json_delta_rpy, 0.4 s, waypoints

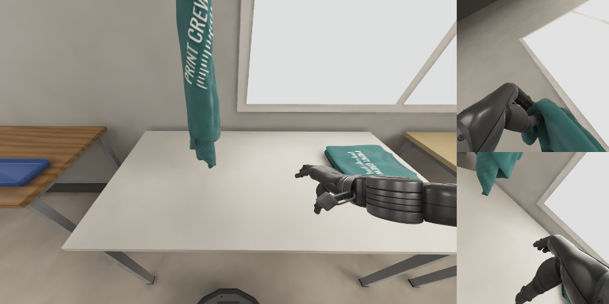R 373 -246 1019, 18 4 -98, 97 17 18, 96, tips 15 -12 123, 21 106 124, 4 106 125, -13 107 122, -28 104 102. L 537 116 1602, 94 -25 -25, -24 6 -97, 4, tips 17 -35 125, 22 -54 127, 4 -52 127, -13 -47 122, -28 -49 109. Base. Head 0 40. Camera 84 -1 1432, 75 0 -66, 0 -100 0

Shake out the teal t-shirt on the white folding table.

{"right": {"position": {"x": 0.0, "y": -0.2, "z": 0.0}}, "left": {"position": {"x": -0.4, "y": -0.5, "z": 58.1}, "rotation": {"roll": -1.0, "pitch": -4.3, "yaw": -0.9}, "grip": 0.00, "thumb": {"thumb_x": 2.4, "thumb_y": -37.9, "thumb_z": -18.4}, "index": {"index_x": -3.5, "index_y": 24.1, "index_z": -10.4}, "middle": {"middle_x": 1.3, "middle_y": 12.4, "middle_z": -7.0}, "ring": {"ring_x": 0.0, "ring_y": -0.6, "ring_z": -0.1}, "little": {"little_x": 0.5, "little_y": -0.1, "little_z": -0.3}}, "base": {"forward": 0.1, "left": -0.1, "turn_left": 0.0}, "head": {"pan": -0.1, "tilt": -0.1}}
